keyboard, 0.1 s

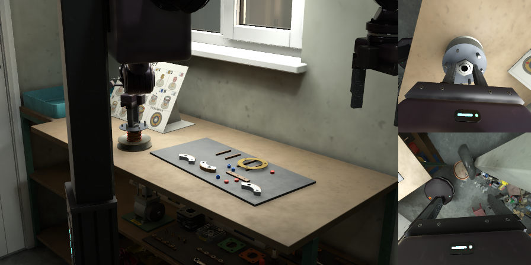R 316 239 857, 0 100 0, 33 0 -94, 110. L -251 569 1854, 0 100 0, 33 0 95, 38. Base. Camera 1466, 0 31 95, 100 0 0

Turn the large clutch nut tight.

L> e13 x10
